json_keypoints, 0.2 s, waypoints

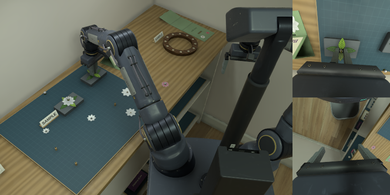R 367 -89 1110, 0 0 -100, 0 100 0, 110. L 510 540 897, 0 0 -100, -87 50 0, 14. Base. Camera -599 264 1930, 69 1 -73, 8 -99 6
{"right": {"points": [366.9, -88.7, 1230.4, 366.7, -153.8, 1110.4, 366.7, -23.8, 1110.3]}, "left": {"points": [510.1, 539.7, 1016.6, 495.3, 548.6, 896.6, 524.7, 531.6, 896.5]}, "base": [0.0, 0.0, 0.000]}

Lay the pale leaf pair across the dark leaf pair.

{"right": {"points": [366.8, -88.7, 1230.4, 366.6, -153.8, 1110.4, 366.6, -23.8, 1110.4]}, "left": {"points": [510.7, 539.4, 1013.2, 491.4, 550.7, 893.3, 529.5, 528.7, 893.2]}, "base": [0.0, 0.1, 0.000]}
